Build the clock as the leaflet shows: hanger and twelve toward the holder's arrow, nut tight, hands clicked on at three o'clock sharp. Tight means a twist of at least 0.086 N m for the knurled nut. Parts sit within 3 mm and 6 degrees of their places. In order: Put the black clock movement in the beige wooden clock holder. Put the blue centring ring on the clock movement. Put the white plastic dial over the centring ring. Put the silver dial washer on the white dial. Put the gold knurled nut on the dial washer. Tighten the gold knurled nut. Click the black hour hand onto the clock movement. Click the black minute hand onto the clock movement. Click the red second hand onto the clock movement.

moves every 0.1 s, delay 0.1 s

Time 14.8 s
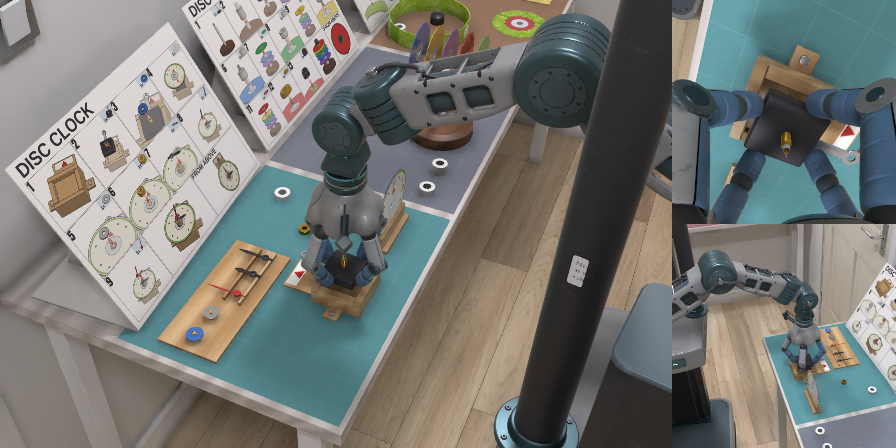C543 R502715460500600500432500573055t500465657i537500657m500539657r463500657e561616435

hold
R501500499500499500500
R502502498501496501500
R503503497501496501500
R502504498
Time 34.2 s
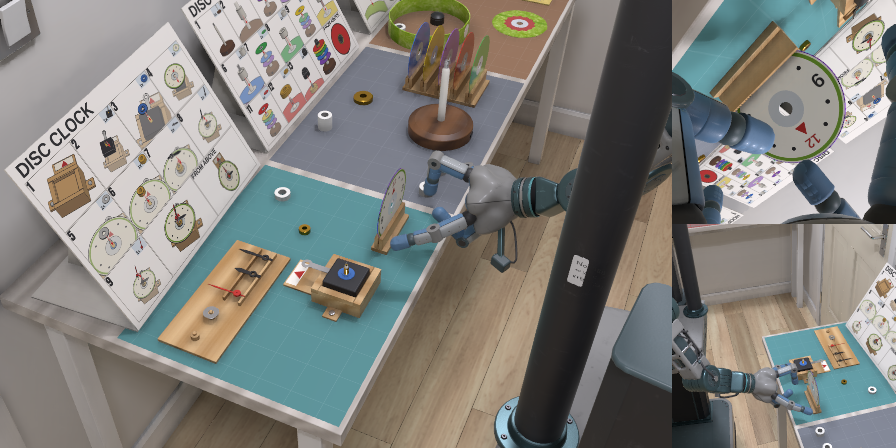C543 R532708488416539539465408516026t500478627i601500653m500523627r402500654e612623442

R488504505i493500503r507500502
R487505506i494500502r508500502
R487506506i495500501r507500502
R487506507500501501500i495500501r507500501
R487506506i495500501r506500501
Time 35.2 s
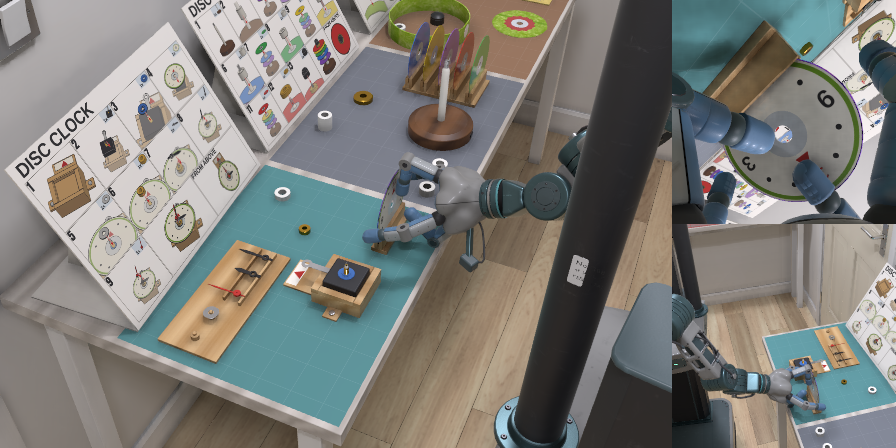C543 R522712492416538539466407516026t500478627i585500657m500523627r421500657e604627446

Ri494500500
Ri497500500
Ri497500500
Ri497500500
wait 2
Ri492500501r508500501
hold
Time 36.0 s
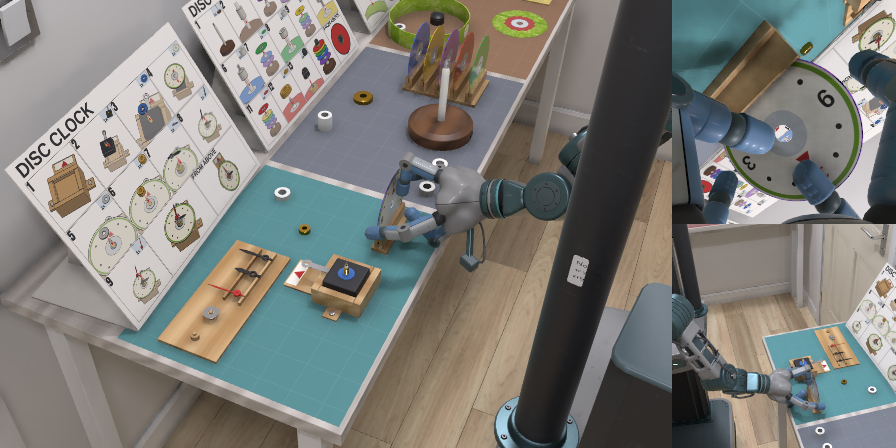C543 R522712492416538539466407516026t500478627i578500657m500523627r423500657e604627446

Ri493500501
Ri495500500r505500500
Ri496500500r504500500
hold
Ri497500500r503500500
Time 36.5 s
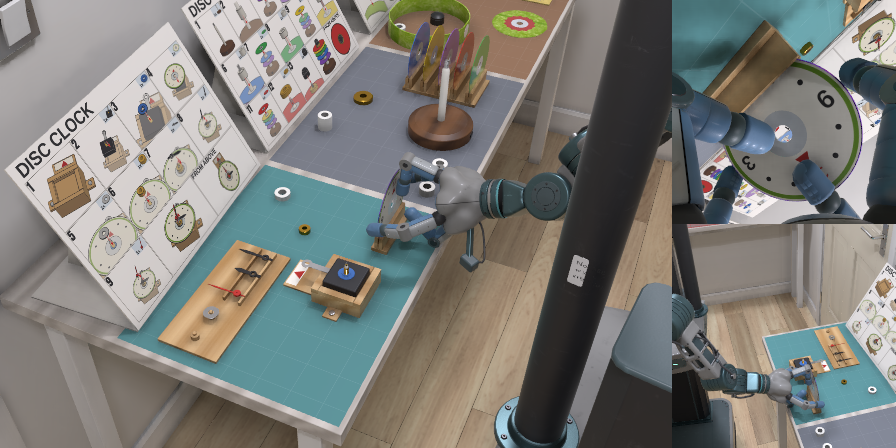C543 R522712492416538539466407516026t500478627i569500658m500523627r432500658e604627446

Ri497500500r504500500
Ri496500500
Ri496500500r504500500
Ri495500500r505500500
hold
R500499500i495500500r506500500
R501491500i494500500
R500481499499500498500
R497475494496499491500
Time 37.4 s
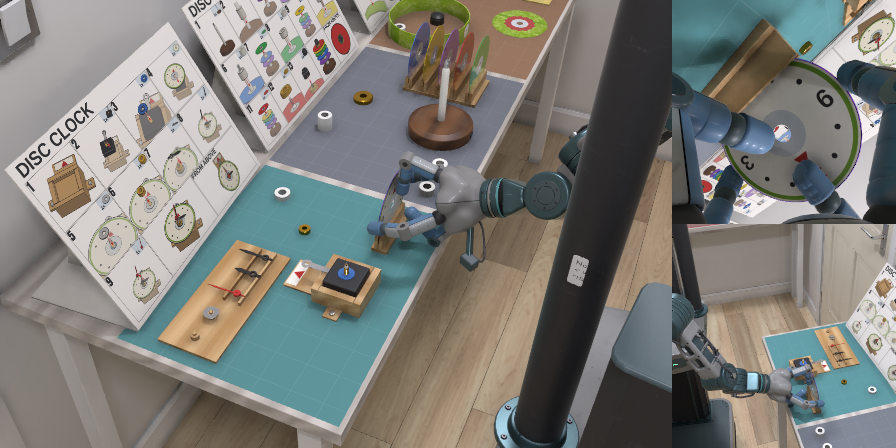C543 R522711492416538539466407516026t500478627i567500658m500523627r433500658e605626446

R492477489492499483500
R487484484489500477500
R485491481488500473500
R484496479487500471500
R483498479486501470500
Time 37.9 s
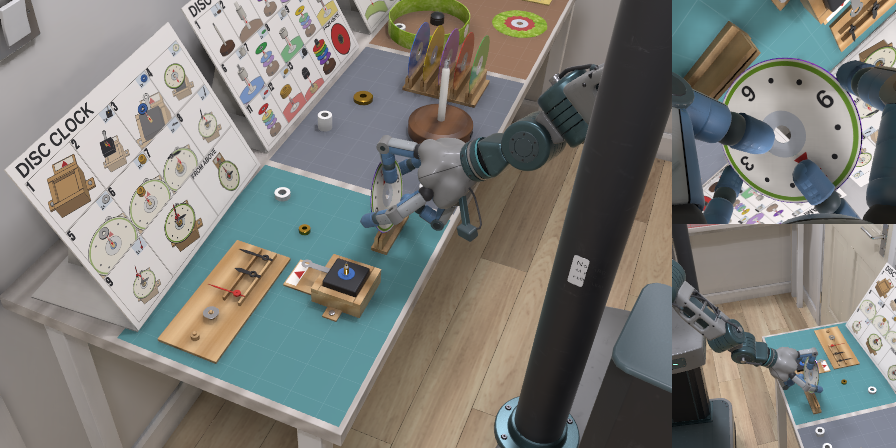C543 R518702486432567530439425528026t500478627i567500658m500523627r433500658e600605436

R482500479487501470500
R482502479487500470500
R482503479487500470500
R482504479487500470500
R482506479487499470500
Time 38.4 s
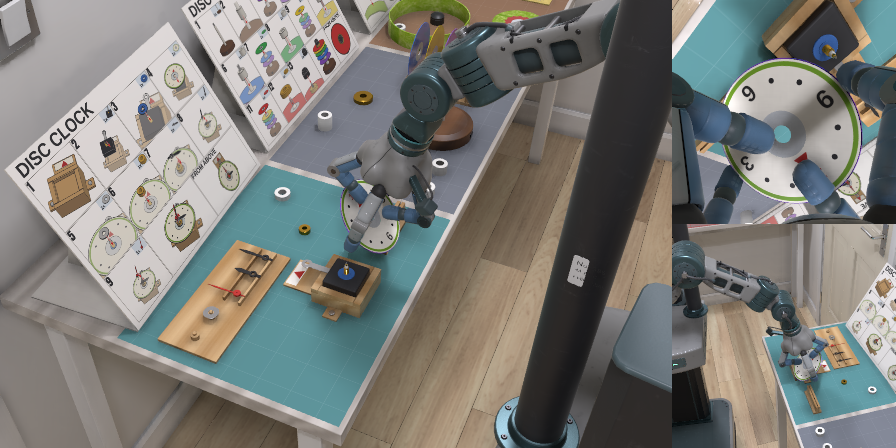C543 R510704473482598508411480541026t500478627i567500658m500523627r433500658e573604437

R482508479487499470500e434532510
R483510480487500472500e433538510
R485511482489500474500e438540504
R489512485492500481500e451533501
R493512488495500489500
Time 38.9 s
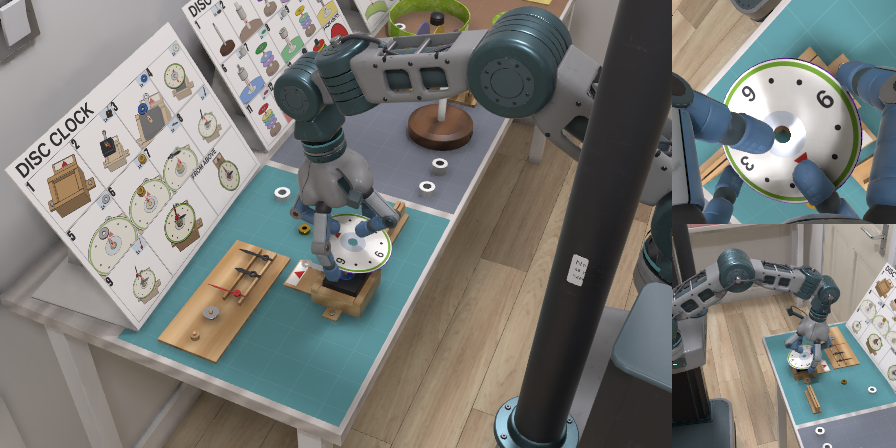C543 R504707464526596488413529539026t500478627i567500658m500523627r433500658e547619441

R497507494498500495500
hold
hold
hold
R501502500500499500500
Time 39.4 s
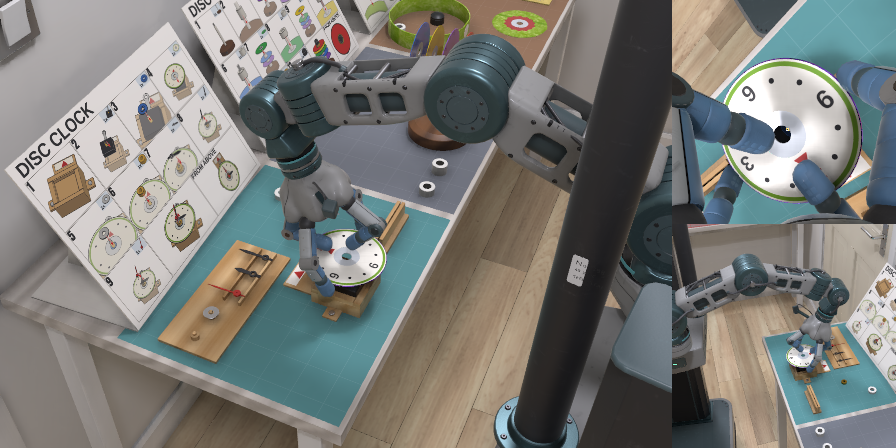C543 R502710460536592484416540538026t500478627i567500658m500523627r433500658e539625441

R501504499500499499500
R501505499500499499500
R500505499500499501500
R500505499501500502500
R501504500501500502500
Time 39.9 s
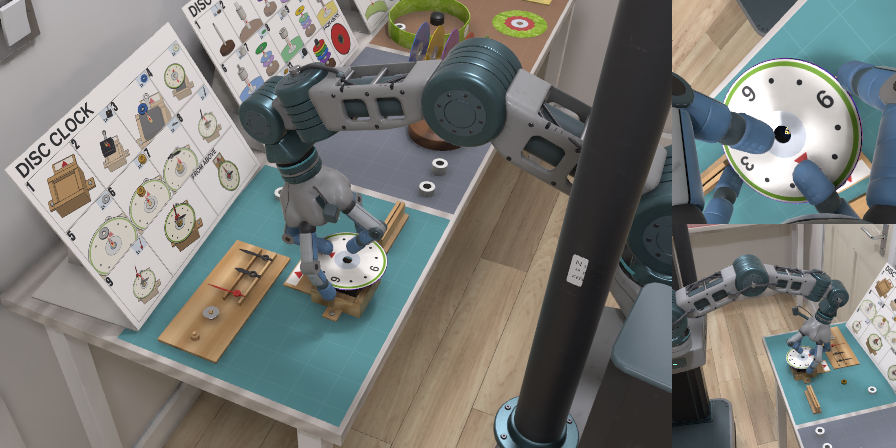C543 R502713460536592484416540536026t500478627i567500658m500523627r433500658e539625440

R500504500501500502500
R501505500
R501505500
R500505500
R500505500
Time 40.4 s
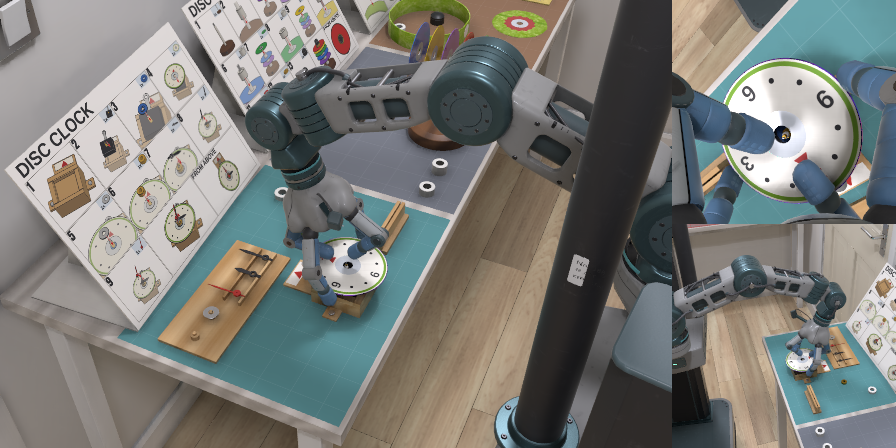C543 R503715460535593485415538537026t500478627i567500658m500523627r433500658e539626441

R500505500
R500505500
R500504500
R500504500
R500505500
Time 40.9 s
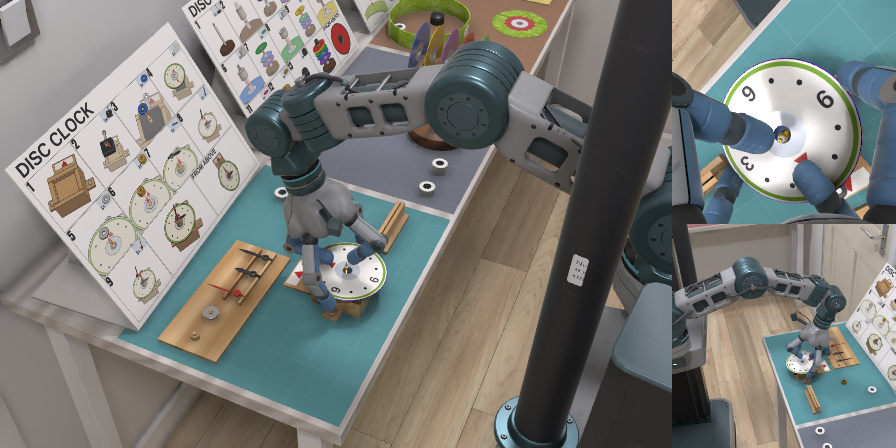C543 R503718460535593485415538537026t500478627i567500658m500523627r433500658e539627441

R500504500
R499502500
hold
R498500501
R499500501499500499500
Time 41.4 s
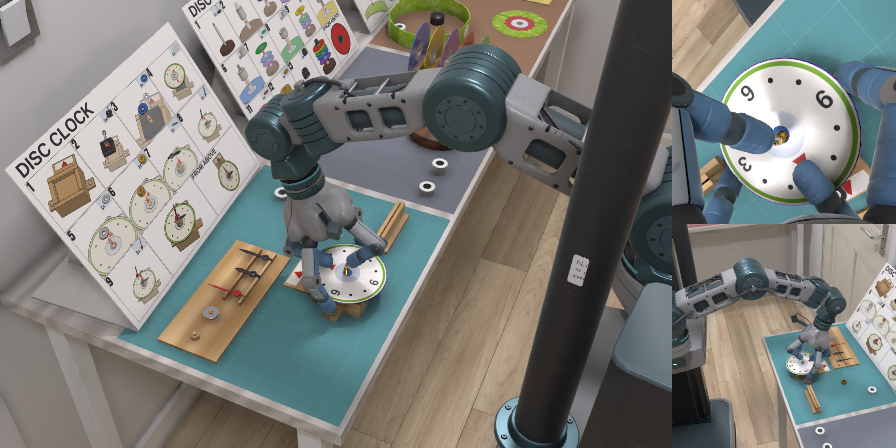C543 R502719460534593485415537537026t500478627i567500658m500523627r434500658e538628441

R499501501498500496500
R500501500498500495500
hold
R501500499
hold
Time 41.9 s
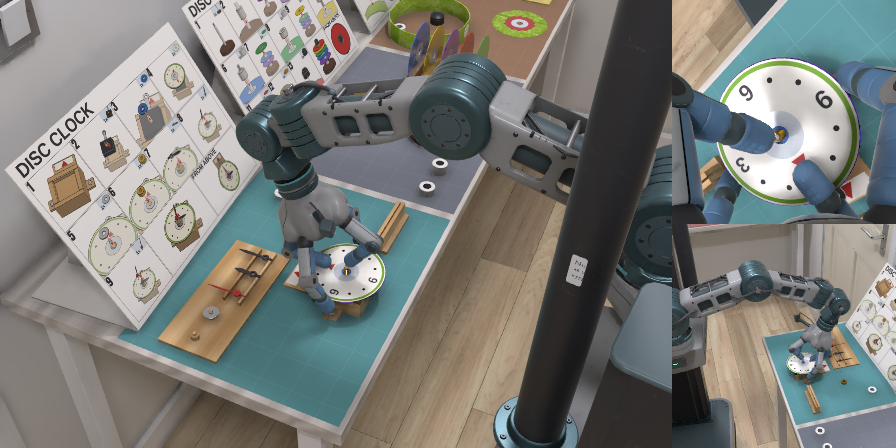C543 R502719461539591483417542536026t500478627i566500658m500523627r434500658e535631441

hold
hold
R500500500499500501500
R500500500496500502500
R501500501495500502500e506503512
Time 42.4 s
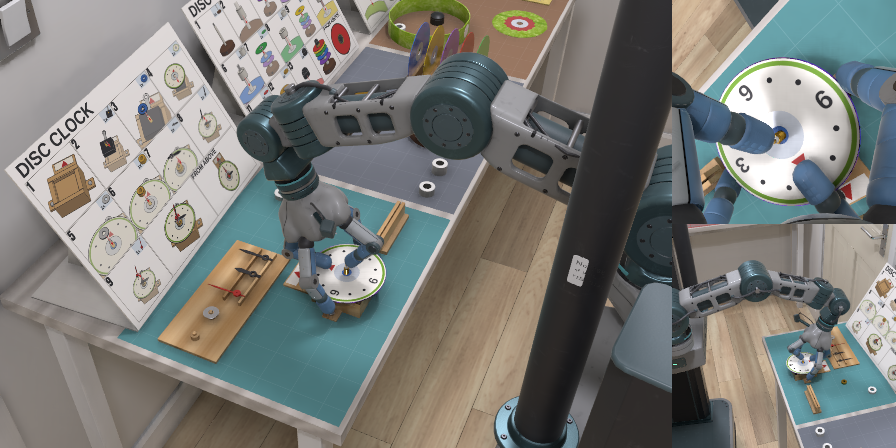C543 R502720460538591481416542535026t500478627i566500658m500523627r434500658e536631442

R500500500496500502500
hold
R499500499500500500500
R500501500501500499500
hold
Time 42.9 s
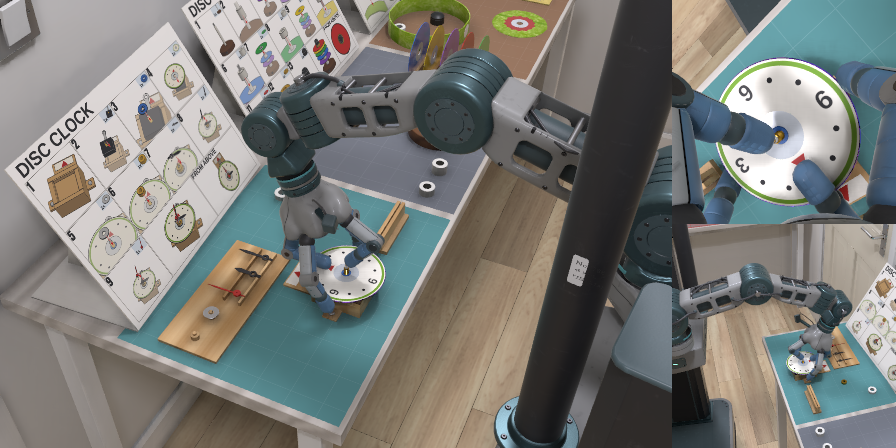C543 R502720460537590479416542534026t500478627i566500658m500523627r434500658e536632444

hold
hold
R500500500501500500500t500501500i547500489m500499500r452500489
Rt500504497i554500484m500494496r446500484
Rt500507495i543500487m500489492r457500487
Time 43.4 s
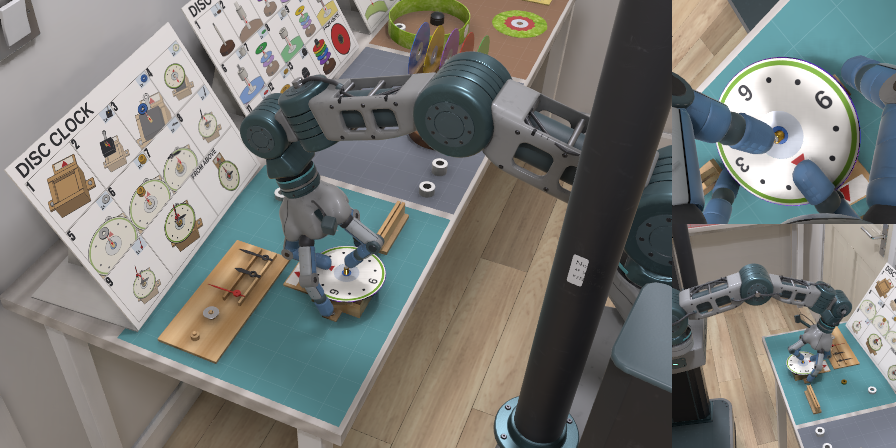C543 R502720460537591480416542534025t500478627i585500658m500522627r416500658e537632444

Rt500508494i511500495m500488490r489500495
Rt500504497i494500504m500494495r504500503
Rt500498504i511500491m500506507r492500494
Rt500496505i513500490m500508509
Rt500496506r489500491
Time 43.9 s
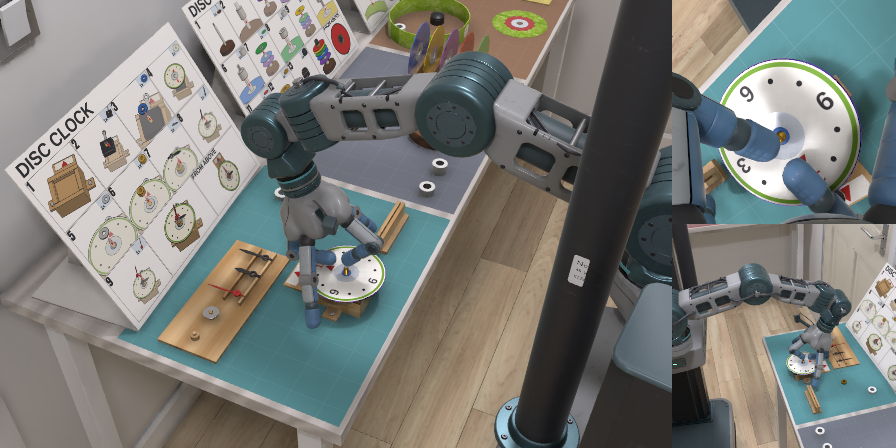C543 R502720460537591480416542534013t500482625i614500646m500515622r387500647e537632443

R500496499i506500495r493500494
R501487499
R495476499501503501500r498500499
R485470496502508504500t500501498
R471475492504514507500r499500499
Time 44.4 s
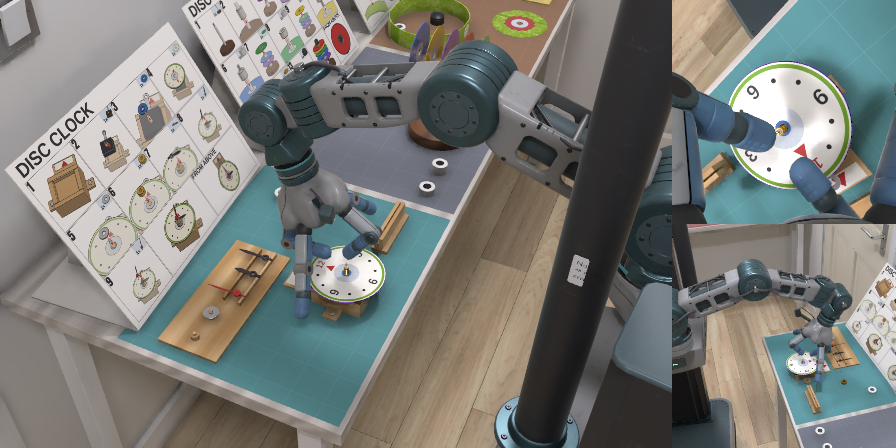C543 R499711459534592479417539539021t500479629i624500638m500519627r377500639e537625443

R458487488506519509500r499500499
R451498485508522509500
R448505484509523509500
R448509485510523509500
R449512486511523509500
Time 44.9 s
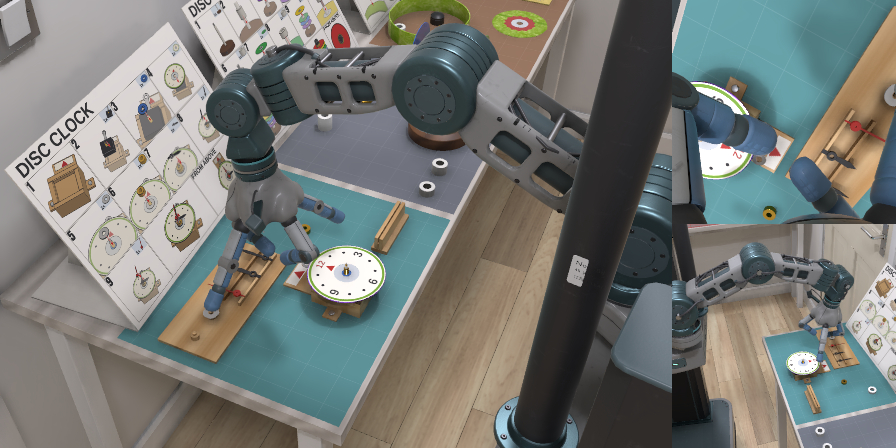C543 R473710452512598485435519573020t500480628i624500638m500519627r376500638e527620436

R452517486511522508500
R456523487512521506500
R466526490510516504500
R480524494506508503500
R492517499502503502500
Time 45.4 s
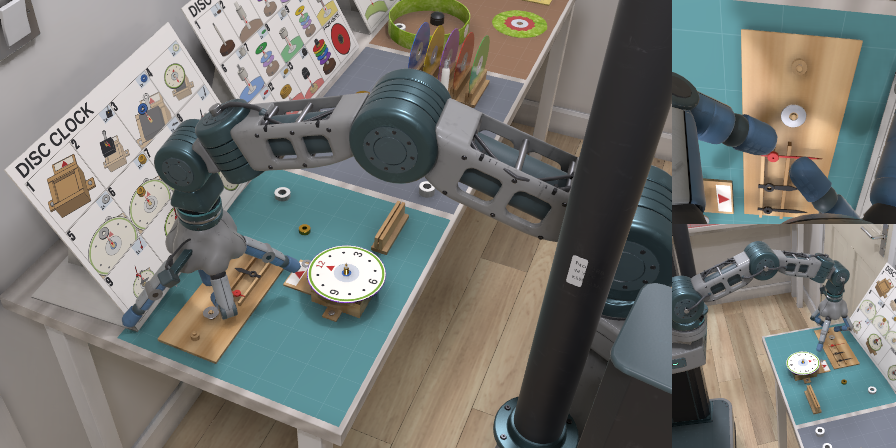C543 R454720446501600499460501591020t500480628i624500638m500519627r376500638e517627426

hold
hold
R500500499
hold
R500504501
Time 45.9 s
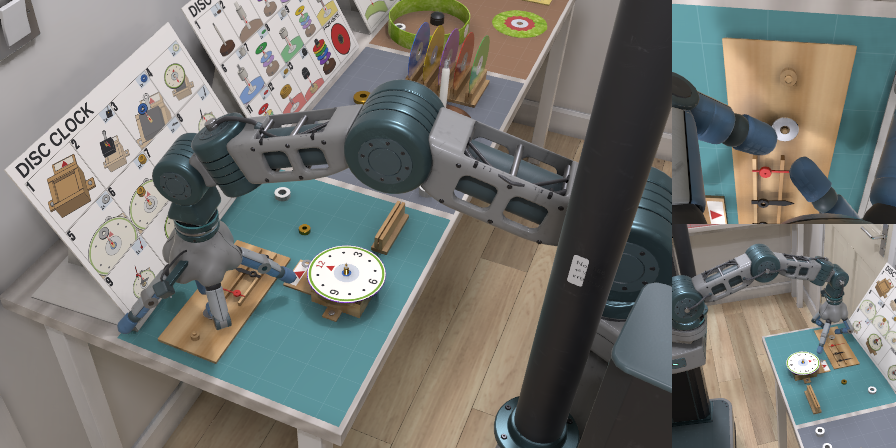C543 R452723446500600500461500592020t500480628i624500638m500519627r376500638e516630425

R500511501
R500516500
R500516500
R500511500
hold
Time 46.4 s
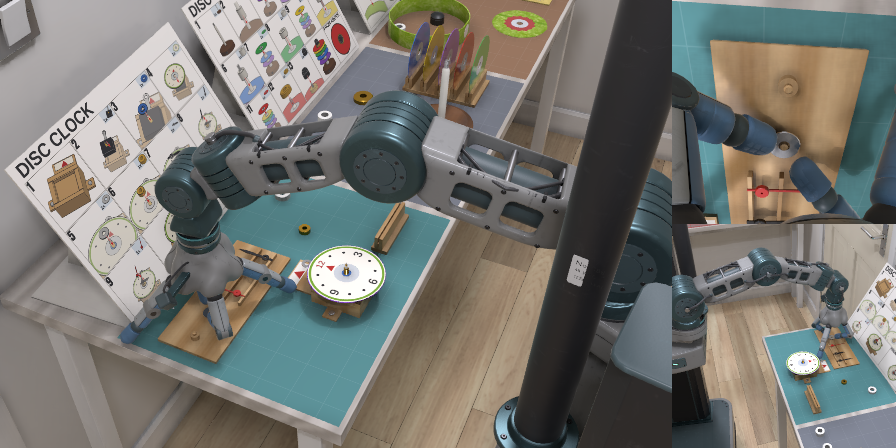C543 R452730446500600500461500592020t500480628i624500638m500519627r376500638e514634425

R501501500
hold
hold
Rt500505500m500495500
hold
Rt500505500m500495500
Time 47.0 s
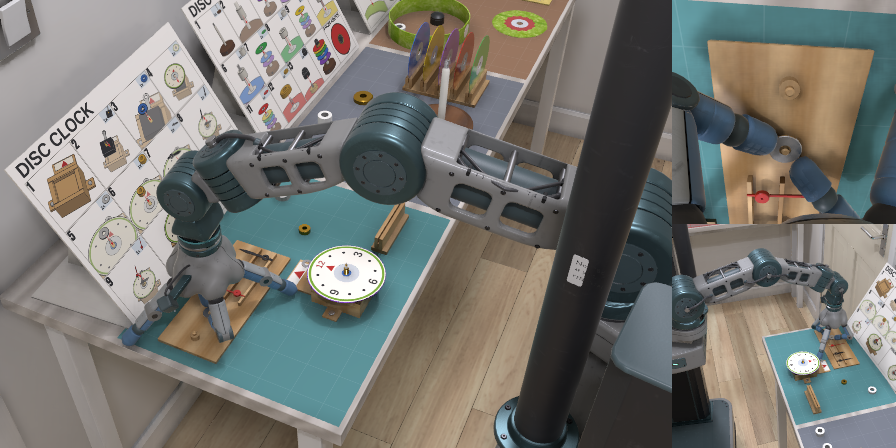C543 R453730447500600500461500592019t500481628i624500638m500519627r376500638e515634426

Rt500500499m500499499r501500501
Ri498500502r505500504
Rt500502498i496500503m500497498r506500505
Ri496500504m500498499r506500505
Rt500502500i496500503r504500504
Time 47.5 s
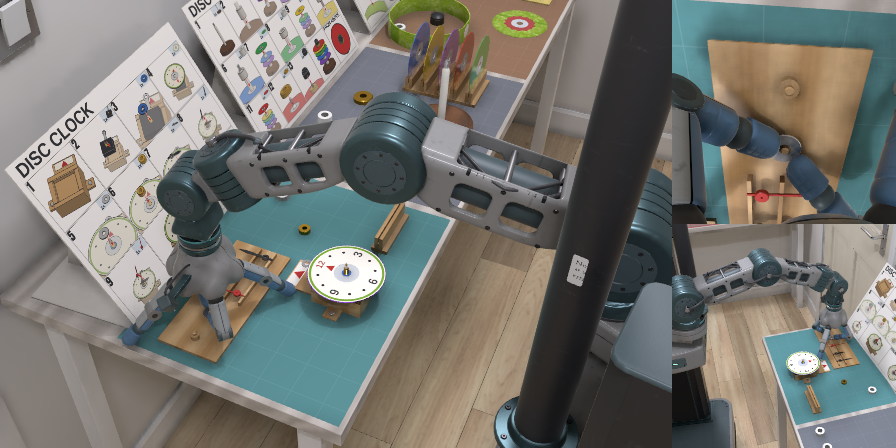C543 R453730447500600500461500592014t500483627i621500640m500516627r380500641e515634426

Ri494500504r504500504
Ri496500503r505500504
Ri495500504r502500502
R500496500r501500500
R500486500r502500502
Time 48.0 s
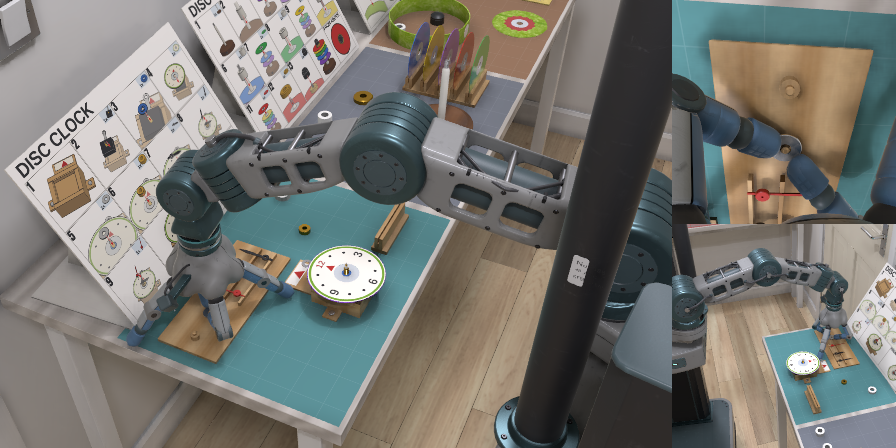C543 R453730447500600500461500592014t500484628i618500643m500517628r381500643e514634425

R506473502r501500500
R516461504500499500500
R529459508
R540465511500499500500e537462510
R548474513500499499500
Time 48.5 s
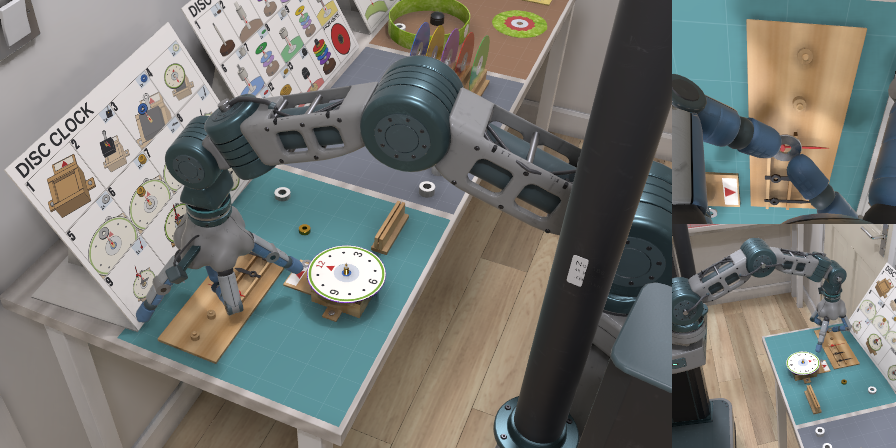C543 R461714449499600500460499592014t500484628i614500647m500517628r382500644e526617428

R553481514
R555489514499499499500
R556497515
R554505515500499499500
R549513513500499499500
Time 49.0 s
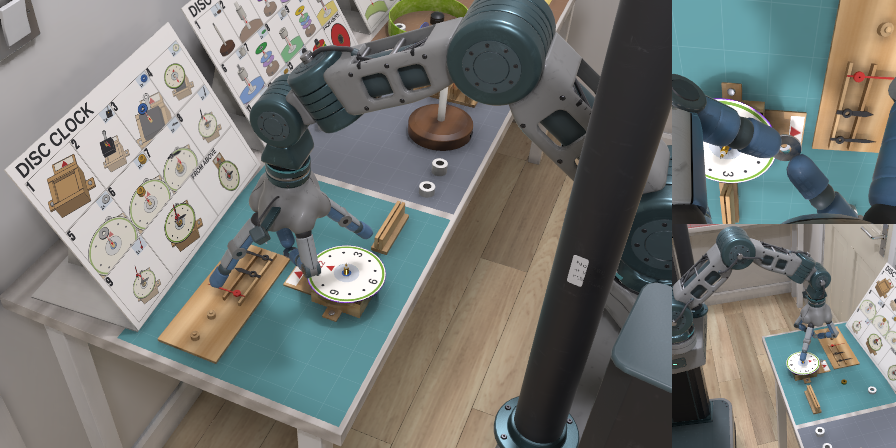C543 R486707456499600500459499591014t500484628i614500647m500517628r382500644e544605432

R538519510
R523521506
R511517502
hold
hold
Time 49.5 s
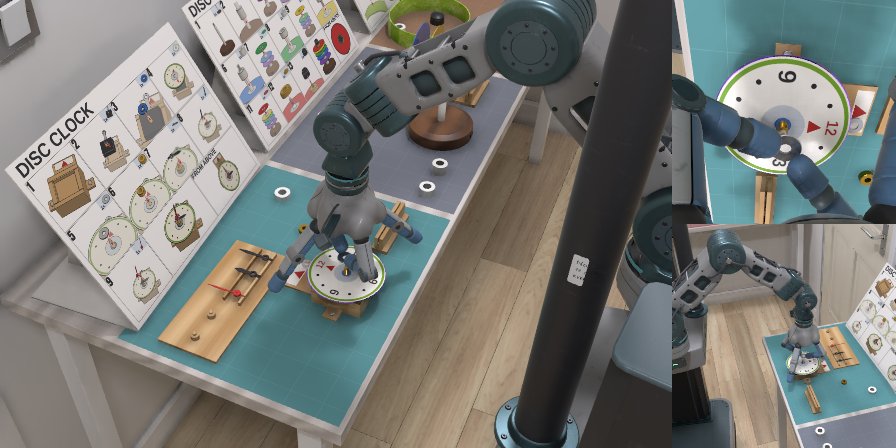C543 R503716460500600500458500591014t500484628i614500647m500517628r382500644e552603436

hold
hold
R500500500
R500501500
R500503500
R500505500
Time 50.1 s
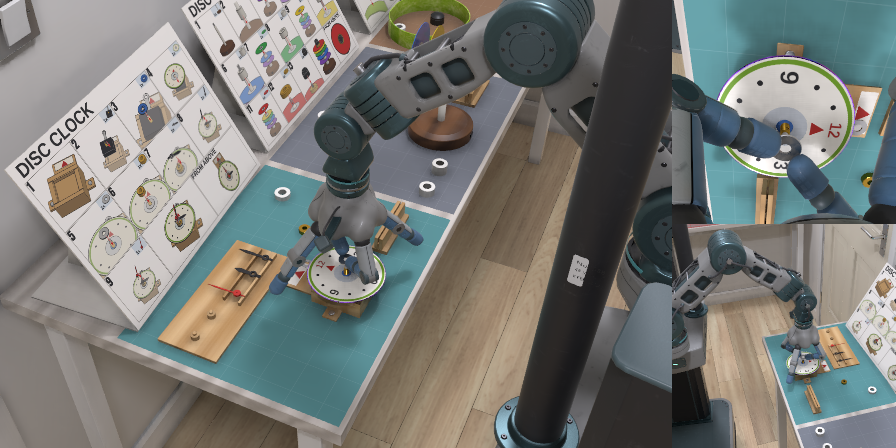C543 R503716460500600500458500591014t500484628i614500647m500517628r382500644e552604436

R500505500
R500505500
R500505500
R500506500
R500506500
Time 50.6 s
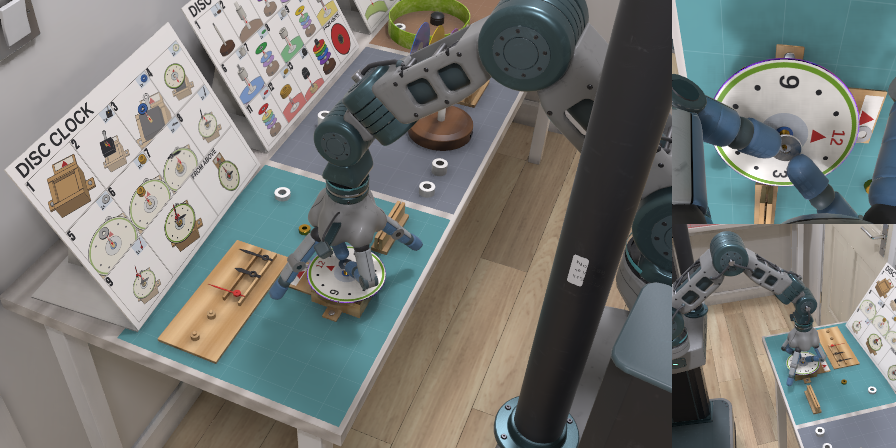C543 R503719460500600500458500591014t500484628i614500647m500517628r382500644e551605437

R501506500
R500500500
R500497500
hold
hold
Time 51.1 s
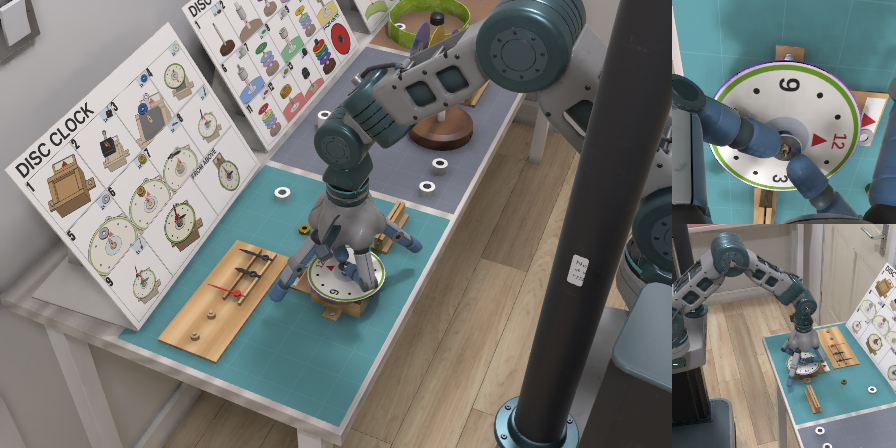C543 R503720460500600500458500591014t500484628i614500647m500516628r382500644e550606437

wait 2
R501501501
hold
R500501502
hold
R499501501
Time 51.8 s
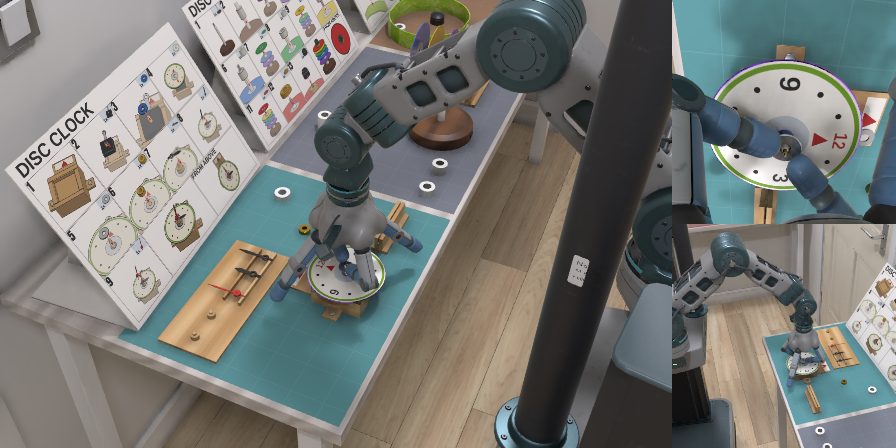C543 R503720461500600500458500591014t500483628i614500647m500516627r382500644e550606437

R498501500
hold
R499501499
R500500498
R501500498
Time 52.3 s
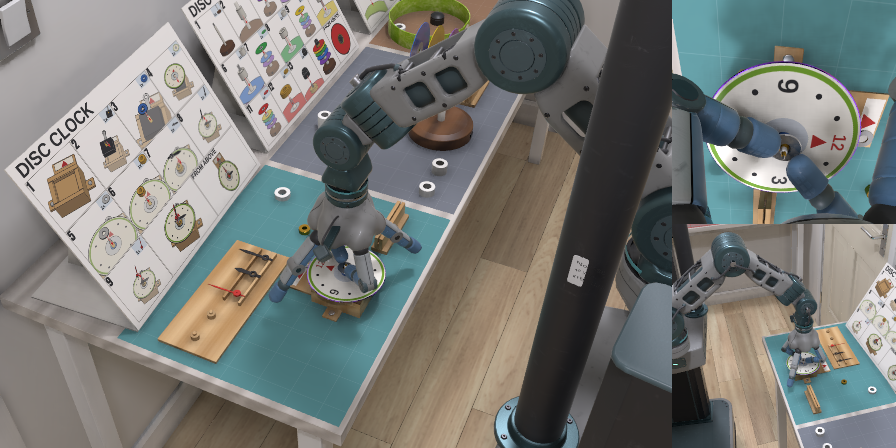C543 R503720460500600500458500591014t500484628i614500647m500516628r382500644e550606437

hold
R502499500
hold
R502500501
hold
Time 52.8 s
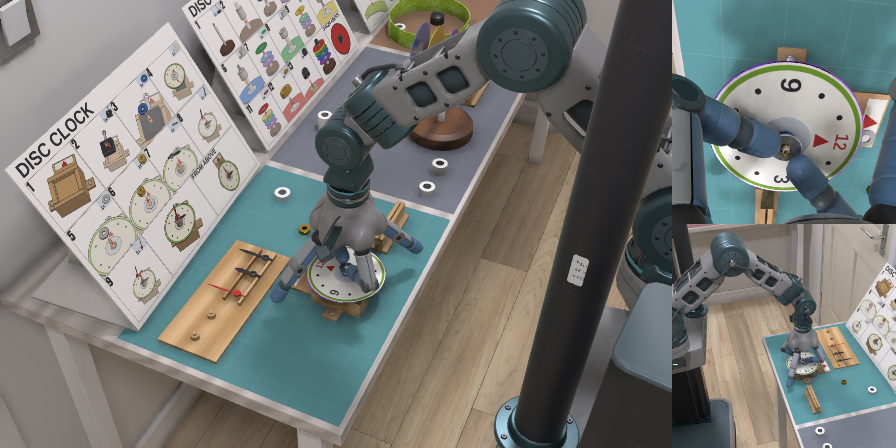C543 R503720460500600500458500591014t500484628i614500647m500516628r382500644e551605437

R501500501
R500500501
R499500501
R499500500
hold
hold
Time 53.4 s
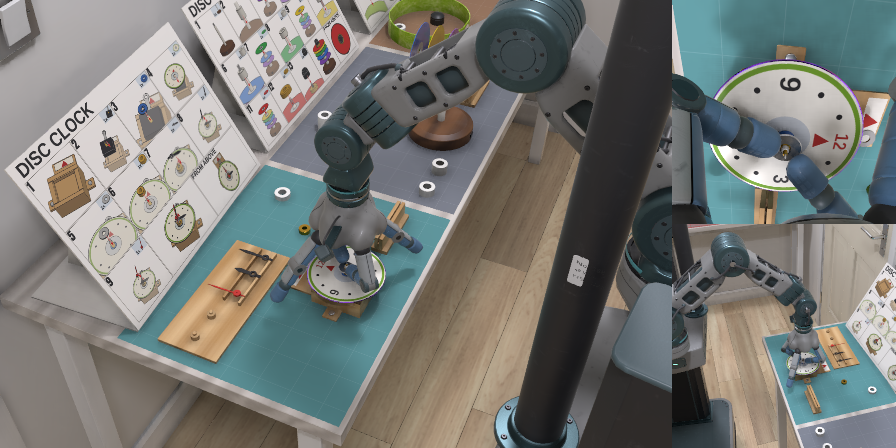C543 R503720460500600500458500591014t500484628i614500647m500516628r382500644e550606437

R500501500
R500502500
R500504500
R500505500
R500505500
R500504500
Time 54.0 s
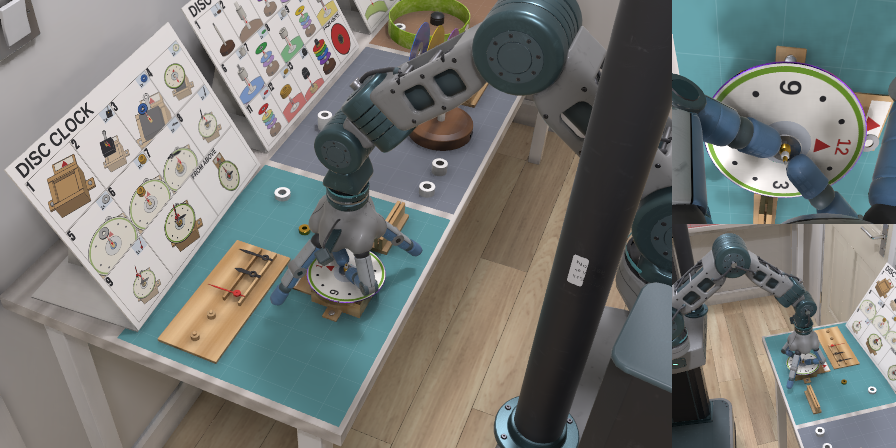C543 R503722460500600500458500591014t500484628i614500647m500516628r382500644e549607437

R500503500
R500500500
hold
hold
hold
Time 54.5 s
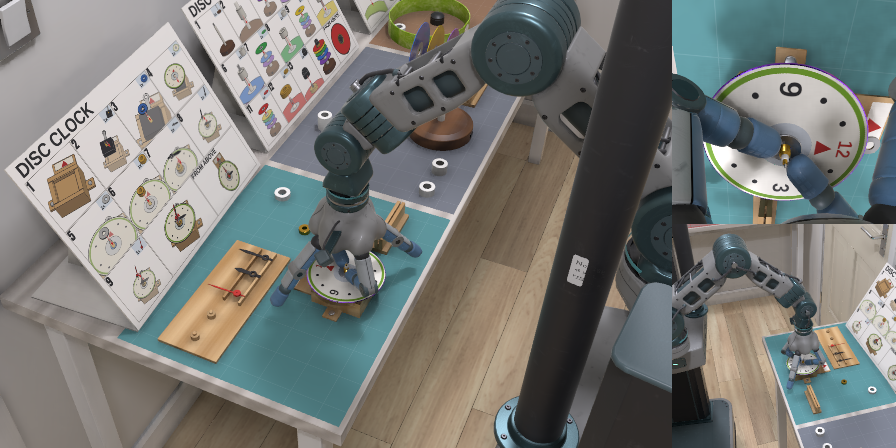C543 R503723460500600500458500591014t500484628i614500647m500516628r382500644e549607437

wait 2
Rr499500499
Rt500500499i503500498m500499499r498500498
Rt500498499i508500494m500502499r495500496
Rt500496500i510500492m500503500r495500495
Rm500504500r495500495
